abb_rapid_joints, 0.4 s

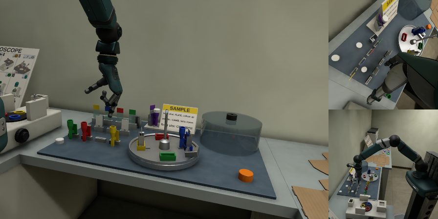R joints 18 49 81 55 97, 614 -146 111, 18 57 -80, -39 -71 -59, 71, tips 15 -12 123, 15 104 124, 6 44 75. Torso joints 728. Base. Camera -186 -270 313, 96 -12 -26, -10 -99 7
MoveAbsJ [17.9,48.8,81.4,55.4,96.5], vmax, fine, tool0;
g_MoveTo 70.9;
Set_thumb [15.2,-12.0,123.1];
Set_index [15.3,104.2,124.2];
Set_middle [6.0,43.6,74.6];
Set_torso [727.6];
Set_base [0.0,0.0,0.0];

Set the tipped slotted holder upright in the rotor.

MoveAbsJ [21.7,39.9,89.1,51.9,92.8], vmax, fine, tool0;
g_MoveTo 43.6;
Set_thumb [15.4,8.1,124.4];
Set_index [15.4,84.0,125.6];
Set_middle [6.1,42.9,74.9];
